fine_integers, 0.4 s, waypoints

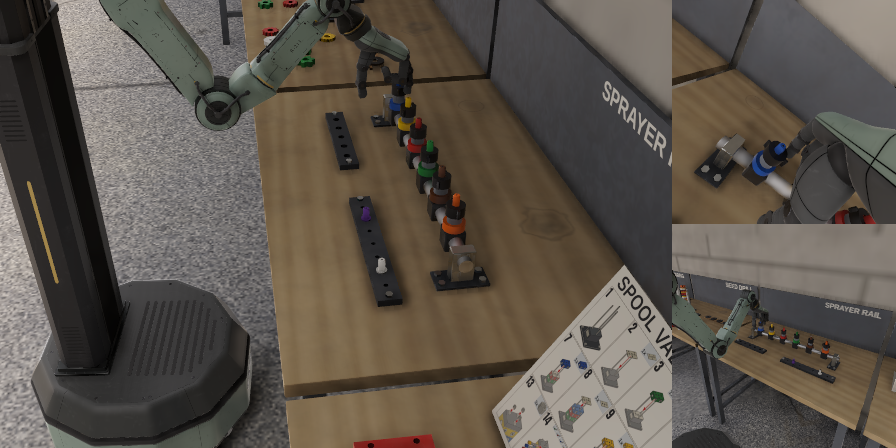R 654 90 932, 1 1 -100, 99 14 1, 58, tips 20 4 149, 19 109 150, 8 53 89, -13 48 79. Base. Camera 502 -1509 1685, 2 82 -58, 100 -3 -1
65408,9029,93182,20592,23704,130,5780,1978,381,14855,1942,10857,14991,823,5285,8922,-1322,4823,7942,0,0,0

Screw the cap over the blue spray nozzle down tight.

62759,8933,93174,20606,23721,84,5794,2010,413,14857,1949,10866,14992,824,5274,8880,-1322,4823,7954,4,0,-3
